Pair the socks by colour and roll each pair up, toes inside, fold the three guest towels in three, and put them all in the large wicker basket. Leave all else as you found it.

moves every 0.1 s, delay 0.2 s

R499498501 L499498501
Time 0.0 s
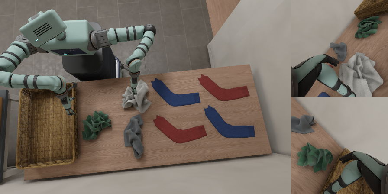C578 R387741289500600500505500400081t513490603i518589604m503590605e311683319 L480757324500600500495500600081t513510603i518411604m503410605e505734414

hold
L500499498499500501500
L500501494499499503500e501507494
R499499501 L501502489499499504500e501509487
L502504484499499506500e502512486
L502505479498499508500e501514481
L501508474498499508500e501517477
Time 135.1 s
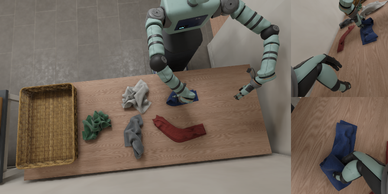C578 R552784311430567525563575478007t513530603i517550604m503551605e518698341 L653757313499600500560501580046t513490605i518431606m503431606e689718401

R505504500502496509500e521520502
R503502501502497507500e516518502
R500501502501498504500
hold
hold
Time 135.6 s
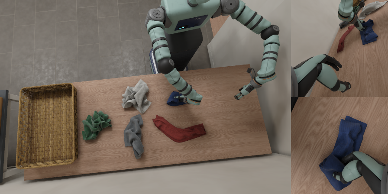C578 R554785311418553522551585487007t513530603i517549604m503551605e528706342 L654757313499600500560501580046t513490605i518431606m503431606e689718401

hold
hold
hold
R498498501
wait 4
R500499501500498500500
R501499501500496501500
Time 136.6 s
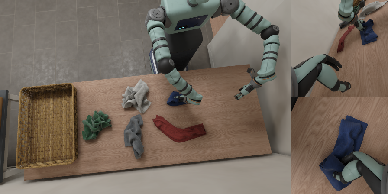C578 R554785310418553522551585486007t513530603i517549604m503551605e527706342 L653757313499600500560501580046t513490605i518431606m503431606e689718401

R501499501500494501500
R502499500500492501500
R503499500500491501500
R503499501500491501500
R502500501501491501500
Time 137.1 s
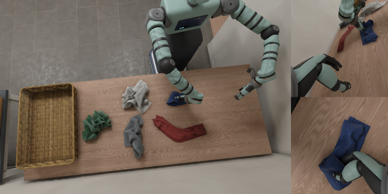C578 R556786310415552513551586492007t513530603i517549604m503551605e529707342 L653757313499600500560501580046t513490605i518431606m503431606e689718401

R502500500500491501500
R502499501500493501500
R501498501500495501500
hold
R499499501
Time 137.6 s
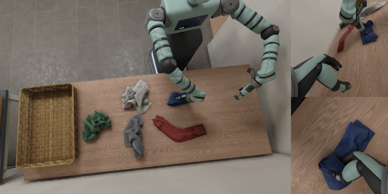C578 R557786309413550500550587500007t513531603i517549604m503551605e531707343 L653757313499600500560501580046t513490605i518431606m503431606e689718401

hold
hold
Rt500507498i500496499
R499498502500500499500t500506498
Rt500503499i500498499m500500499
R499497501500499498500t500498500i500502500m500502500
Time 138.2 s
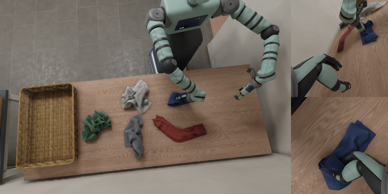C578 R557786309413550499550587501007t513531603i518550605m503551605e531707343 L653757313499600500560501580046t513490605i518431606m503431606e689718401

R499496501500499497500t499492501i500506501m500505501
R499496501500500497500t499493501i500505501m500503501
R500496501500500497500t499491501i500507501m500505501
R502495501500500497500t500496500i500503500m500502500
R506494501500500496500t500497500i500503500m500504500
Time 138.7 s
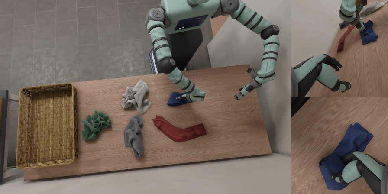C578 R558785309416554498554584501020t512523604i518556606m503555606e529706342 L653757313499600500560501580046t513490605i518431606m503431606e689718401

R511493501500500494500m500501500
R512491501500500493500t500498500i500502500m500502500
R510490501500500493500m500502500
R505490501500500491500t500497500i500502500m500503500e493492499
R500489501500500490500e484490499
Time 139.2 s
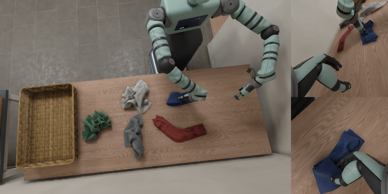C578 R564782309422563499563578502027t512520604i518559606m503559606e528704342 L654757313499600500560501580046t513490605i518431606m503431606e689718401

R496487501500501488500t500496500i500504500m500504500
R494485501500501486500t500498500i500502500m500502500
R493485501500500486500t500495500i500505500m500504500
R492486501500500485500t500498500i500502500m500501500
R492489501500500485500t501495500i500505500m500505500
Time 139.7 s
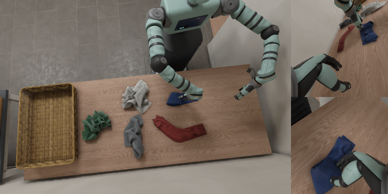C578 R563776309439579499579561501034t512516604i518563606m503563606e513697341 L653757313499600500560501580046t513490605i518431606m503431606e689718401

R492491501501500486500t501498500i500501500m500502500
R491493500501500486500t500495500i500505500m500505500
R490494500500501486500t500498500i500501499m500501499
R489494501500501487500t500495500i500505499m500505499
R488494501500501487500t500498500i500502500m500502500
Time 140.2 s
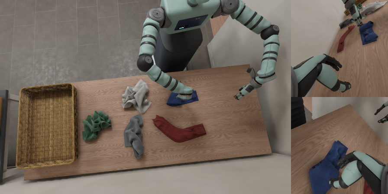C578 R560772309463593499593537501045t513511604i518568606m503568606e495698343 L653757313499600500560501580046t513490605i518431606m503431606e689718401

R487495501501501486500t500495500i500506500m500505500
R486496501501501486500t500498500i500502500m500502500
R486497501500501486500t500495500i500505500m500505500e475509510
R486497501500501487500t500498500i500501500m500502500
R488498501500501490500t500496500i500504500m500504500
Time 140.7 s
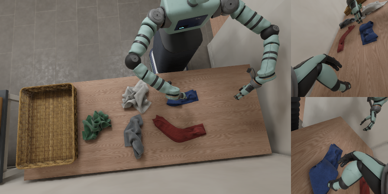C578 R554770309489599500599511499054t512506604i518573605m503573605e479702348 L653757313499600500560501580046t513490605i518431606m503431606e689718401

R491499501500501493500
R496498501500500496500
hold
R500499501
hold
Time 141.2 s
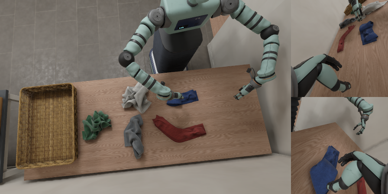C578 R550770309500600500600500499061t512503604i518576605m503576605e473705351 L653757313499600500560501580046t513490605i518431606m503431606e689718401

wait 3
R501498502
hold
R500499501
hold
hold
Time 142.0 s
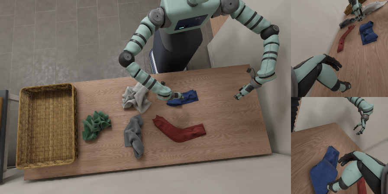C578 R551770309500600500600500499061t512503604i518576605m503576605e473705351 L653757313499600500560501580046t513490605i518431606m503431606e689718401

R499500502500502497500t500498500i500502500m500502500
R499502502499504494500t500497500
R499505502499505492500t500495500i500504500m500505500
R499508502499505491500t500498500i500502500m501502500
R500510502499505490500t500495500i500505500m501505500
R500511502499504491500t500498500i500502500m500502500
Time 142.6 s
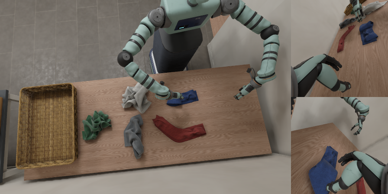C578 R551772310510600499599490493068t512499604i518579605m503580605e469709354 L653757313499600500560501580046t513490605i518431606m503431606e689718401

R500511502499503492500t500494500i500506500m500506500
R501511502499502493500t500498500i500502500m500502500
R501512501499501493500t500495499i500505499m500506500
R501513501499500494500t500498500i500501500m500502500
R502513501499500496500t501496499i500504499m500505500
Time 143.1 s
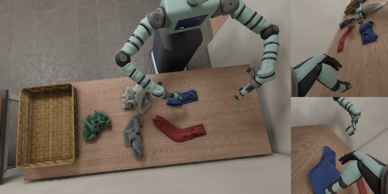C578 R552779310525597497596475487078t512494604i518585605m504585605e465719356 L653757313499600500560501580046t513490605i518431606m503431606e689718401

R502512501499500497500
R502510501m500502500
R501507501
R501505501e504503497
R501502501
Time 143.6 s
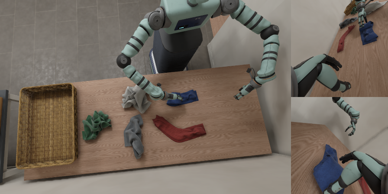C578 R553786310531595496594469488081t513490603i518589604m503590605e466726357 L653757313499600500560501580046t513490605i518431606m503431606e689718401

hold
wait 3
R500499501
hold
hold
R500498501500500499500t500501500i500499500m500499500
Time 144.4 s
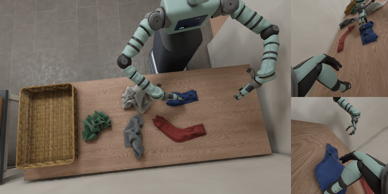C578 R553788310531595496594469488081t513490603i518589604m503590605e466726357 L653757313499600500560501580046t513490605i518431606m503431606e689718401

Rt500503501i500497501m500497500
R501499501500500499500
Rt500504501i500498500
R501499501500500499500t500505501i500501500
R501499501500500498500t500508502i500499500m500499500
Rt500512502i500497501m500497501
